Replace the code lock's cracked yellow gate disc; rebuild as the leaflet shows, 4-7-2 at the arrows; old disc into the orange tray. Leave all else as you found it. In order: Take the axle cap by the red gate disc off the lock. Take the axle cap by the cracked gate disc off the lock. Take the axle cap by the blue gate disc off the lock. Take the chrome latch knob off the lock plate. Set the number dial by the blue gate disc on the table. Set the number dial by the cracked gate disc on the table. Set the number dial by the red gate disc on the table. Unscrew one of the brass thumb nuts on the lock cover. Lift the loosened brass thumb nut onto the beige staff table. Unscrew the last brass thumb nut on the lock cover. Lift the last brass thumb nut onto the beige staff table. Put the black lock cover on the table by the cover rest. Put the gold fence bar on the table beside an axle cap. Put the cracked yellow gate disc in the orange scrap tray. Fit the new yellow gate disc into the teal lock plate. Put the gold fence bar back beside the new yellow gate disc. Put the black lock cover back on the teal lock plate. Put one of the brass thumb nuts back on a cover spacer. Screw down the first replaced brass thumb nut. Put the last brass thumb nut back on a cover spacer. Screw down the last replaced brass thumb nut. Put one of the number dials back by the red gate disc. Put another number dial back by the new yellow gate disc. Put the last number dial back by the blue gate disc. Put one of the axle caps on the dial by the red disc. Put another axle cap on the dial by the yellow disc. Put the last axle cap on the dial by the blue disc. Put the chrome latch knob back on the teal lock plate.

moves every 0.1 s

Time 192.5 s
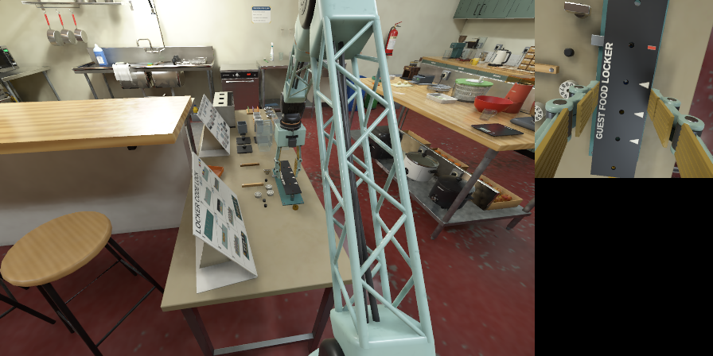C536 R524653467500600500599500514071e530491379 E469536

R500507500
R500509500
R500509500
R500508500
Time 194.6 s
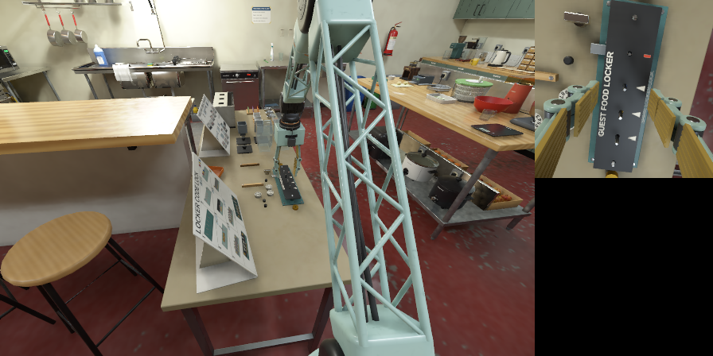C536 R523653473500600501599500514067e529493380 E469536

R494493547499500500465
R493498554
R493503557
R493504555
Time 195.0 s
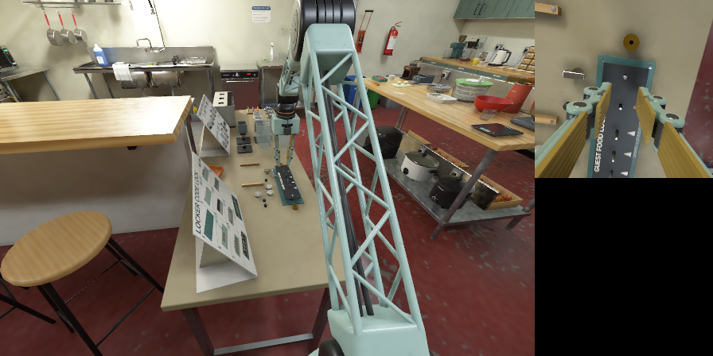C536 R520651495500600498599500514039e528507393 E469536

R494510551
R494518543
R496521528
R498519513
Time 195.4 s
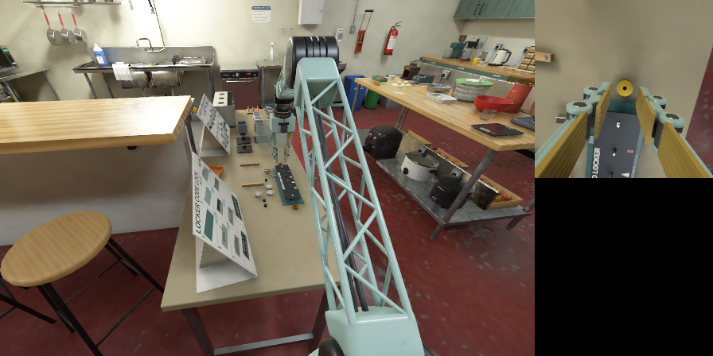C536 R518658511500600497599500514039e527525405 E469536

R500512504
hold
hold
hold
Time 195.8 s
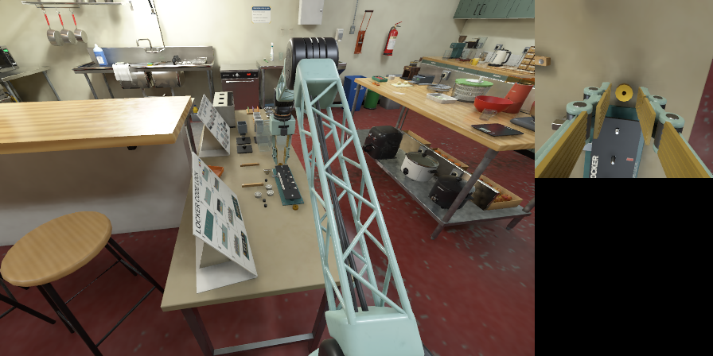C536 R518660511500600499599500514039e527525405 E469536

R500508501
R500514501
R500514500
R500508500
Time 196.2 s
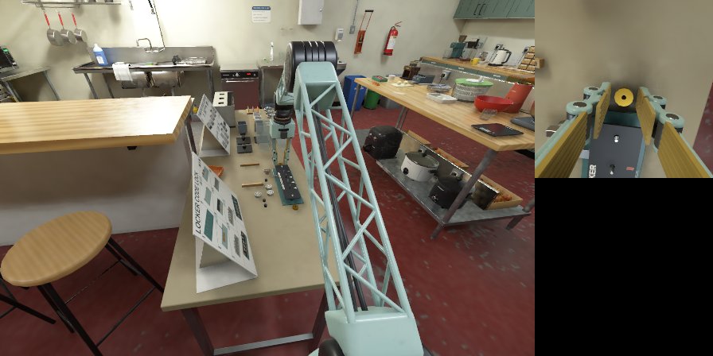C536 R518665511500600500599500514039e526527406 E469536

R500503500
hold
hold
R500500500500500500461
hold
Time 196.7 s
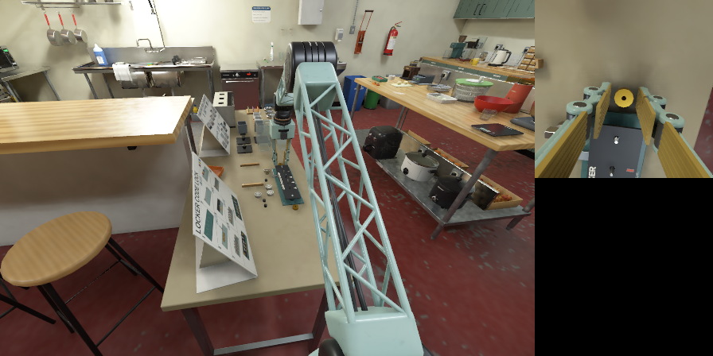C536 R518665511500600500599500514039e526528406 E469536

hold
hold
hold
hold
hold
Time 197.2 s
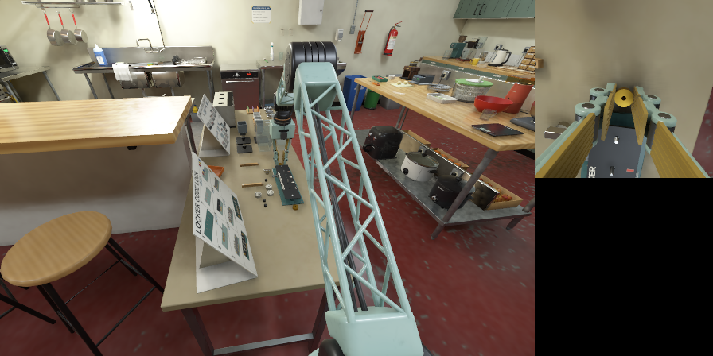C536 R518665511500600500599500514025e526528406 E469536

hold
hold
hold
R500490500500499500500
R501480499500496500500
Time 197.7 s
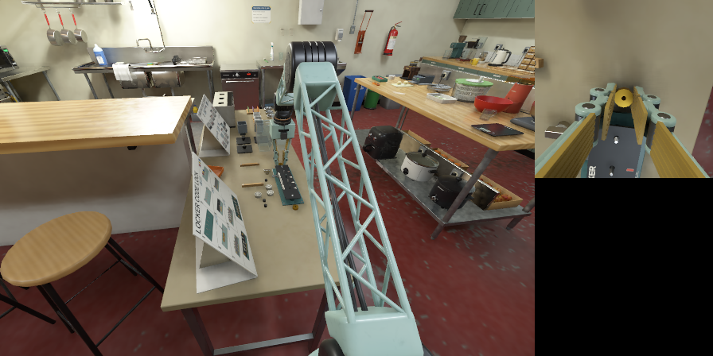C536 R518664511500600500599500515024e527527406 E469536

R501472493500482500500
R501473485500467500500
R502481476500461500500
R503492472499460500500
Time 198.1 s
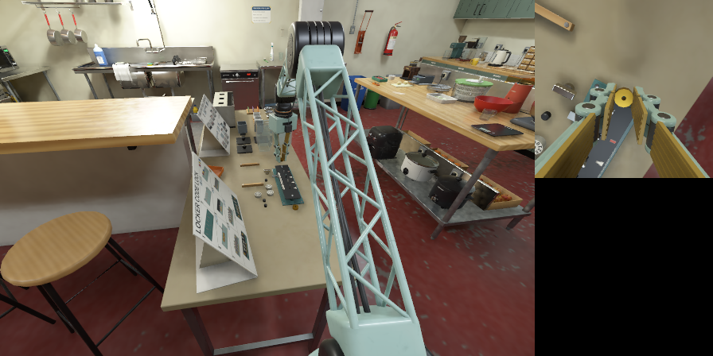C536 R519653505500600501584499554024e527516399 E469536

R502501477498460500500
R501502484498463499500
R501502493498478499500
R501501498499493500500
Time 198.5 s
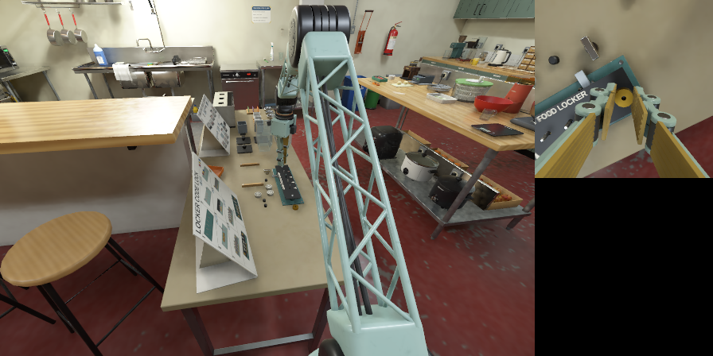C536 R520654498500600500549500587024e527511395 E469536

hold
hold
R499501500
R499503500
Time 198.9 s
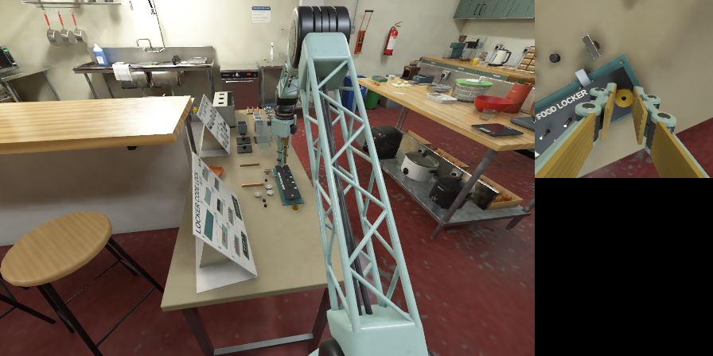C536 R520654498500600500547500588024e527511396 E469536

R500505500
R500505500
R500505500
R500504500
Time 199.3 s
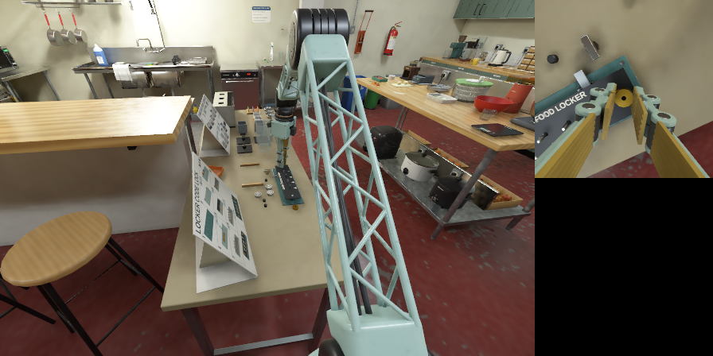C536 R520657498500600500547500588024e527512396 E469536

hold
hold
hold
R500501500500517500500
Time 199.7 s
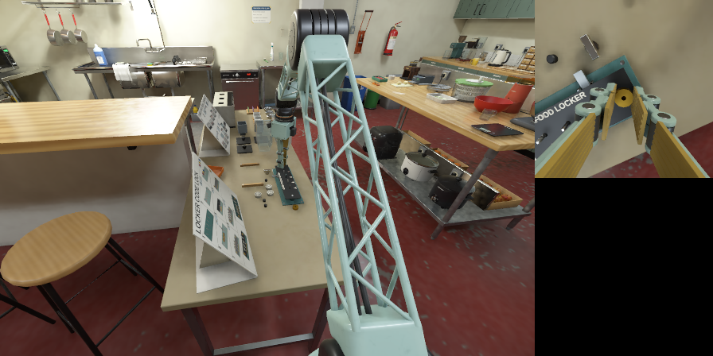C536 R520657498500600500550500586024e527512397 E469536

R500501500500533500500
R500501500500539500500
R500501500500539500500
R500501500500539500500
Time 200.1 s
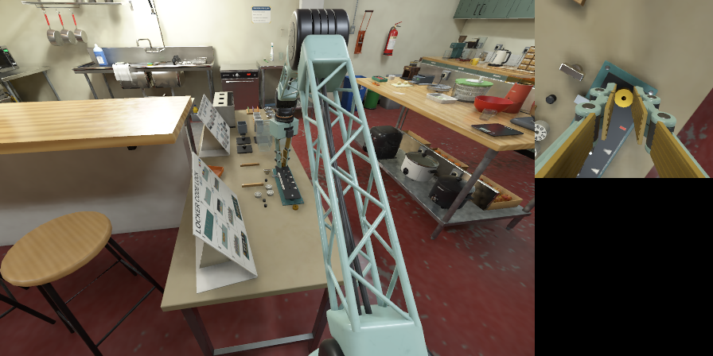C536 R520657498500600500590500544024e527512397 E469536

R500501500500539500500
R500501500500539500500
R500501500500539500500
R500501500500539500500
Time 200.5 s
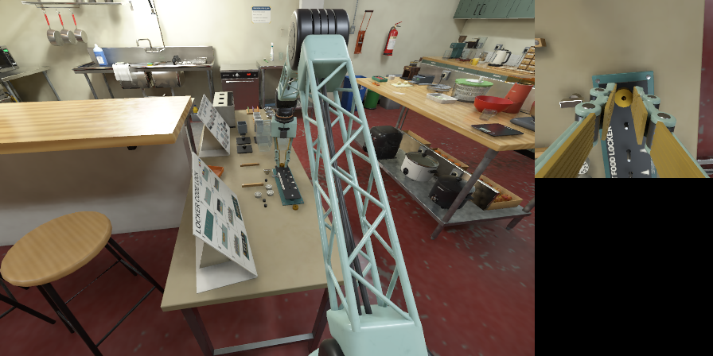C536 R520657498500600500600500492024e527512396 E469536

R499501500500539500500
R499501500500539500500
R499501500500539500500
R500501500500539500500
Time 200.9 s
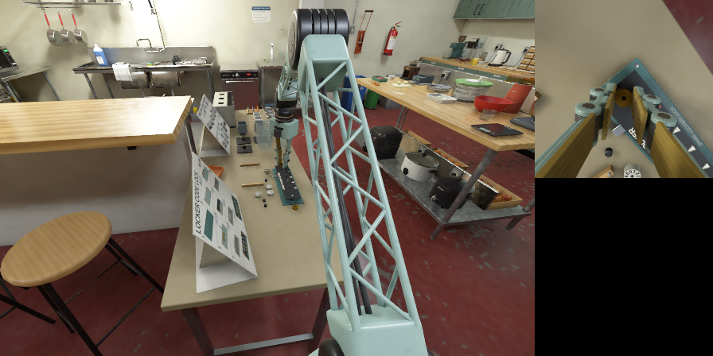C536 R520657498500600500577500437024e527512396 E469536

R499501500500539500500
R499501500500539500500
R499501500500539500500
R499501500500539500500
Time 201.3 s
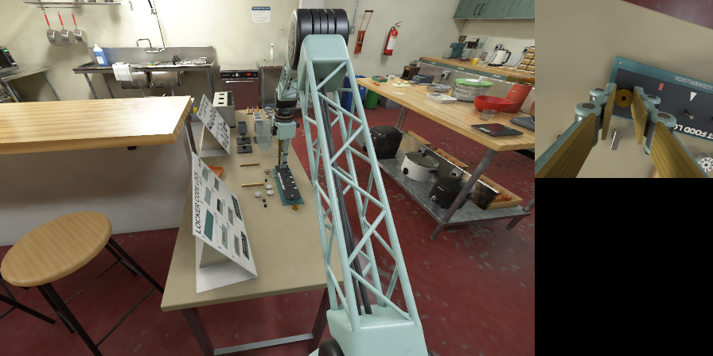C536 R520657498500600500520500402024e527512396 E469536

R499501501500539500500
R499501501500539500500
R499500501500539500500
R499500501500539500500
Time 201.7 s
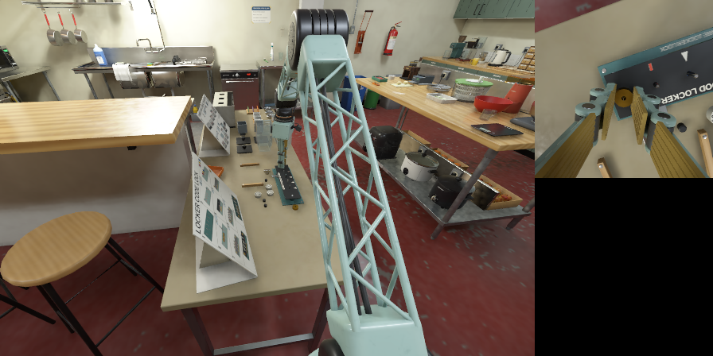C536 R520657498500600500461500408024e527512397 E469536

R499500501500539500500
R499500501500539500500
R499500501501539500500
R499500501501539500500
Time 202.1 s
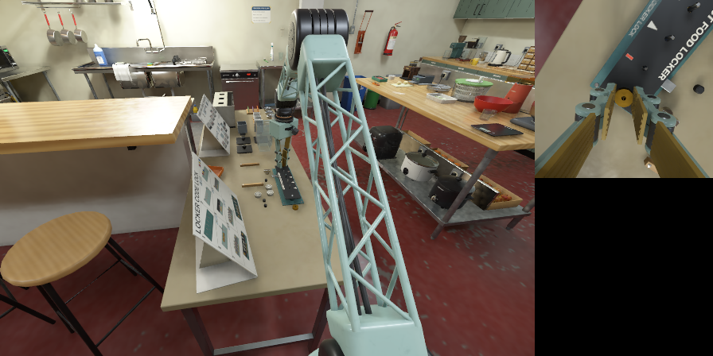C536 R520657498500600500416500447024e527512397 E469536

R499500501500536500513
R499500501500522500500
hold
R500500500501501500500
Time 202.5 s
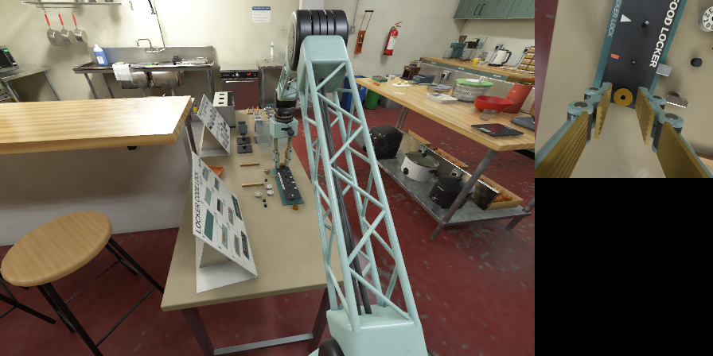C536 R519657498500600500404500472037e527512397 E469536

R500500500500497500500
R500500500500483500500
R500501500500468500500
R500500500500462500500
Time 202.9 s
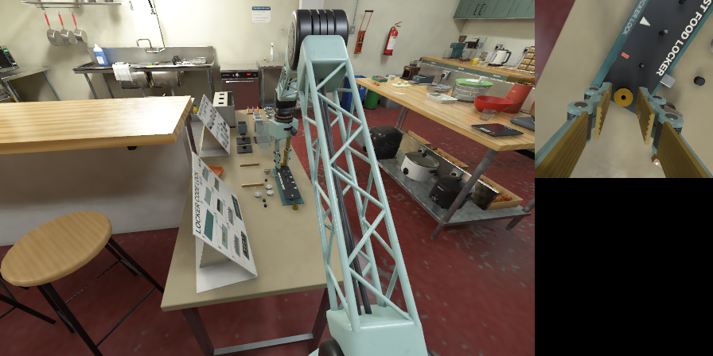C536 R519657498500600500418500442037e527512397 E469536

R500500500500461500500
R500500500500461500500
R501500500500461500500
R500500500500461500500
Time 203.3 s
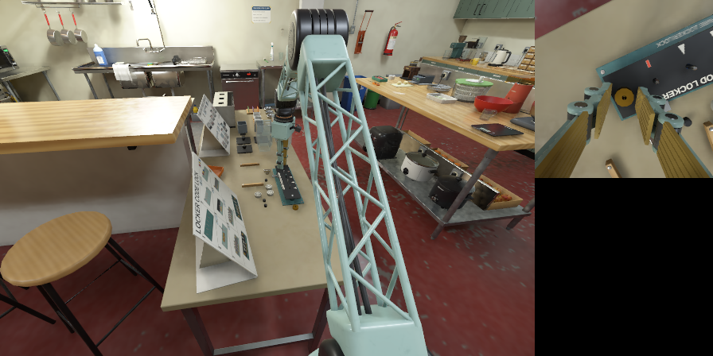C536 R520657498500600500466500406037e527512396 E469536

R500500500500461500500
R500500500500461500500
R500500500500461500500
R500499500500461500500
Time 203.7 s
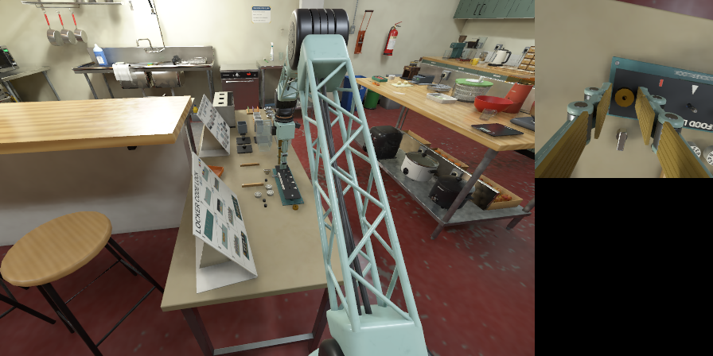C536 R519657498500600500525500403037e527512396 E469536

R500500500500461500500
R500500500500461500500
R500500500500461500500
R500500500500461500500
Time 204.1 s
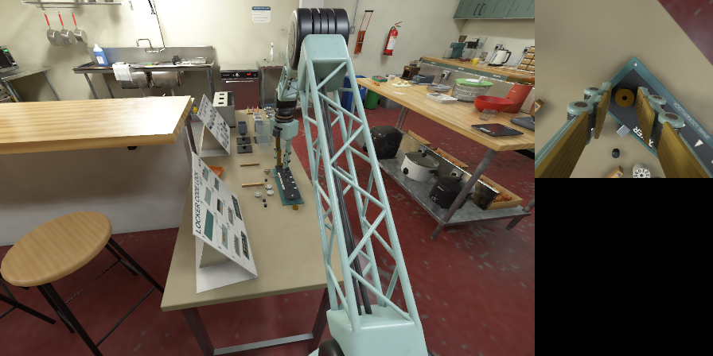C536 R519657498500600501576500435037e527512396 E469536

R500500500500461500500
R500500500500461500500
R500500500500461500500
R500500500500461500500
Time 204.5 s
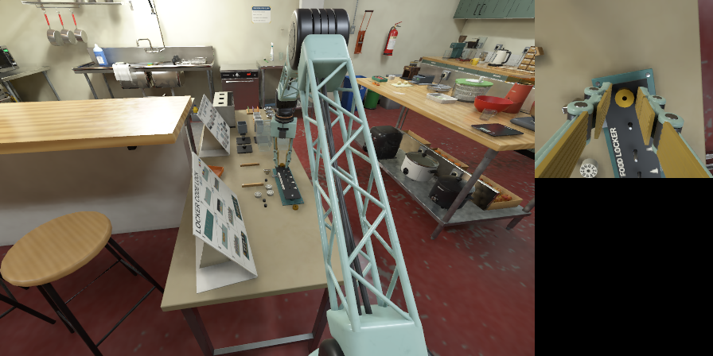C536 R519657498499600500599501490037e527512396 E469536

R500500500500462500500
R501500500500462500500
R501500500500461499500
R500500500500461499500
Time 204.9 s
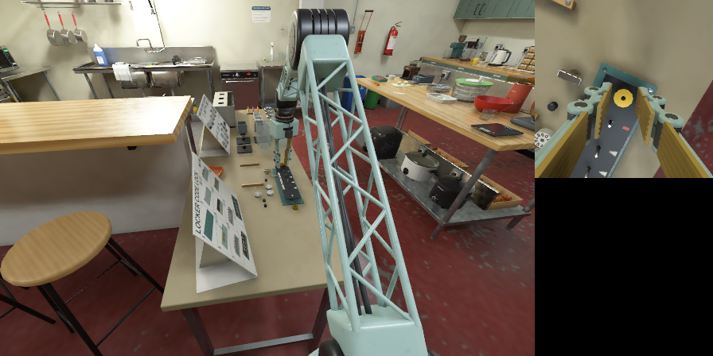C536 R520657498500600500588500548037e527512397 E469536

R499500500500461500500
R500500500500461500500
R500500500500461500500
R500500500500461500500
